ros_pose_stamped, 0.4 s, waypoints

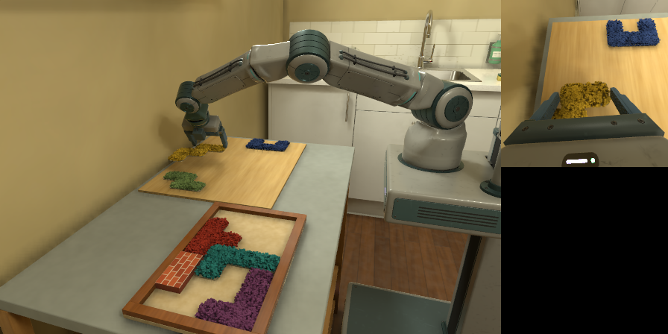R 725 6 80, 6 -59 -81, -100 -10 0, 97. Base. Camera 222 1031 469, 31 -87 -39, -95 -32 -2
pose: {position: {x: 0.7247, y: 0.0062, z: 0.0795}, orientation: {x: 0.703, y: -0.639, z: 0.232, w: 0.209}}
gripper: {position: 0.0974}
base: {forward: 0.0000, left: 0.0000, turn_left: 0.000}

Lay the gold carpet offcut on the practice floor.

pose: {position: {x: 0.6933, y: 0.0964, z: 0.0892}, orientation: {x: 0.828, y: -0.465, z: 0.273, w: 0.151}}
gripper: {position: 0.0874}
base: {forward: -0.0001, left: 0.0000, turn_left: 0.000}
